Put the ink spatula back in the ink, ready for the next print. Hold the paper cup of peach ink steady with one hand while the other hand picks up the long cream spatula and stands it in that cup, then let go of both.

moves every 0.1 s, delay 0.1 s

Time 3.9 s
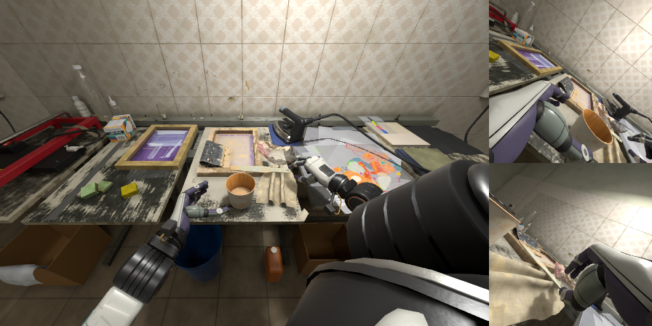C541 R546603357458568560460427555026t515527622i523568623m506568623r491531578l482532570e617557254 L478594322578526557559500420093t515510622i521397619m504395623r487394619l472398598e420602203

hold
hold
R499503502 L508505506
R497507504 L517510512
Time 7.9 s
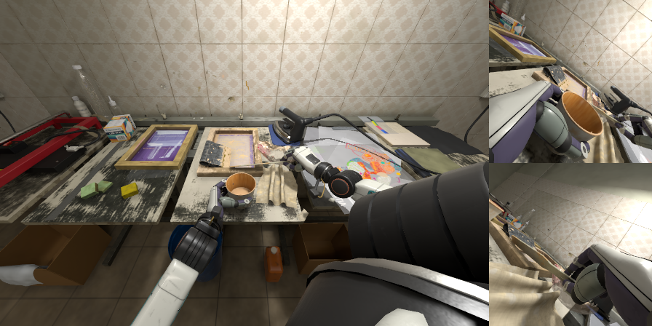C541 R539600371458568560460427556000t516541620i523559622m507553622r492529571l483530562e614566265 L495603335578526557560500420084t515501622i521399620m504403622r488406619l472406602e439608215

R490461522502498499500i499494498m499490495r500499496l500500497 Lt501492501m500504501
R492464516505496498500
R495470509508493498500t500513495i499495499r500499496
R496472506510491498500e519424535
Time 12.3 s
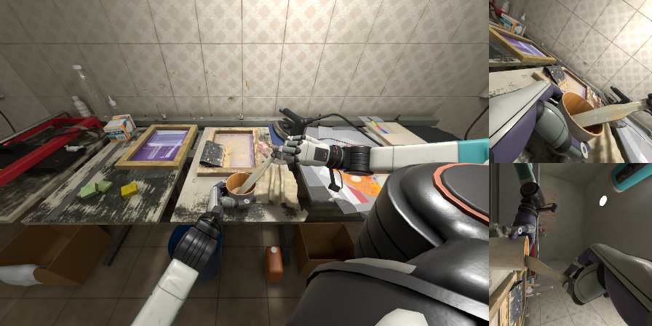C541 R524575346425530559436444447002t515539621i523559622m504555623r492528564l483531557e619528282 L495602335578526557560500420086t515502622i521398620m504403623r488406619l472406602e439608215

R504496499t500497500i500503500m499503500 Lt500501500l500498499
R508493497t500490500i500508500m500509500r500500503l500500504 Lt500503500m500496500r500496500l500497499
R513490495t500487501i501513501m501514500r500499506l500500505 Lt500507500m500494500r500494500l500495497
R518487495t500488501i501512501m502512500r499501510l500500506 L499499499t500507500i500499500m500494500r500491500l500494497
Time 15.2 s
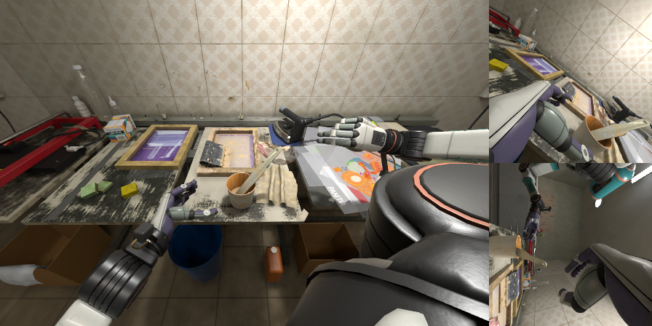C541 R557563348425530559436444447032t514524622i524571623m506571623r491531578l482533570e620517270 L471588317578526557560500420093t515510622i521397619m504395623r488394619l472398598e414598199

done
